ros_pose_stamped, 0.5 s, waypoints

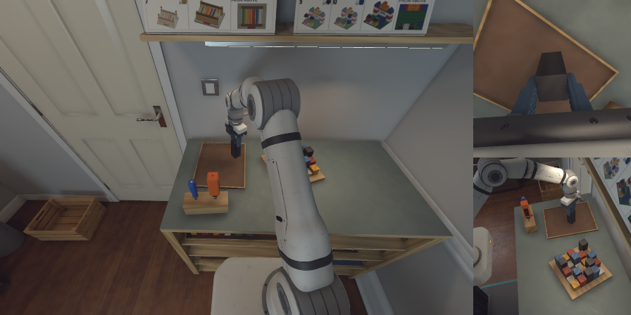R 677 163 164, 0 0 -100, -80 -60 0, 36. Base. Camera 5 152 755, 69 1 -72, 1 -100 0
pose: {position: {x: 0.6771, y: 0.1628, z: 0.1639}, orientation: {x: 0.894, y: -0.449, z: 0.003, w: 0.001}}
gripper: {position: 0.0361}
base: {forward: 0.0000, left: 0.0000, turn_left: 0.000}

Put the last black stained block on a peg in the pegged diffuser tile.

pose: {position: {x: 0.6394, y: -0.0153, z: 0.2325}, orientation: {x: 0.844, y: -0.536, z: 0.001, w: 0.002}}
gripper: {position: 0.0283}
base: {forward: 0.0001, left: 0.0000, turn_left: 0.000}
